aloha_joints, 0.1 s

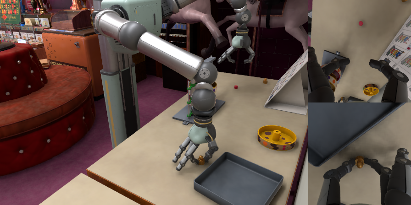R joints 90 34 -124 48 -64 21 -120, 649 -424 818, 0 -1 -100, -65 -76 1, 17, tips 0 -18 144, 23 93 137, 0 17 146, -23 90 139. L joints 119 32 -126 97 -67 22 -8, 565 213 982, 0 0 -100, 94 34 0, 43, tips 0 31 129, 23 -102 129, 0 -30 131, -23 -103 129. Torso joints 729. Base. Camera 942 -1075 1385, -54 73 -43, 82 57 -6
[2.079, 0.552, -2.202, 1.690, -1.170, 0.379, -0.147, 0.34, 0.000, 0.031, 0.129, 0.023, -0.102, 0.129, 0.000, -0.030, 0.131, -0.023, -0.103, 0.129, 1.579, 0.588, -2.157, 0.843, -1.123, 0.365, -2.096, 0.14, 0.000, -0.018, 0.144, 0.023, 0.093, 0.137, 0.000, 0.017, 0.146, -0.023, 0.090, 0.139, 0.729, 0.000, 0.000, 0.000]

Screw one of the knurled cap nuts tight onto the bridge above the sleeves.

[2.079, 0.553, -2.202, 1.690, -1.169, 0.379, -0.147, 0.34, 0.000, 0.031, 0.129, 0.023, -0.102, 0.129, 0.000, -0.030, 0.131, -0.023, -0.103, 0.129, 1.580, 0.588, -2.157, 0.844, -1.124, 0.365, -2.096, 0.02, 0.000, -0.003, 0.138, 0.023, 0.089, 0.140, 0.000, -0.007, 0.135, -0.023, 0.084, 0.143, 0.729, 0.000, 0.000, 0.000]
